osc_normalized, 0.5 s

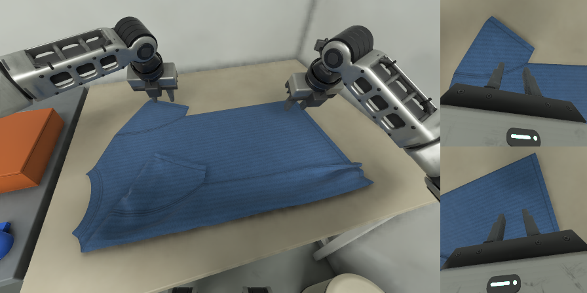R 565 -213 534, 44 5 -89, 11 -99 0, 37. L 606 169 534, 44 4 -90, 9 -100 0, 39. Base. Head 0 48. Camera 119 0 857, 67 0 -74, 0 -100 0

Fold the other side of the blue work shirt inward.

[0.476, -0.135, -0.149, 0.015, -0.044, 0.033, 0.34, 0.354, 0.227, -0.151, 0.000, -0.050, 0.000, 0.29, 0.000, 0.000, 0.000, 0.000, 0.000]
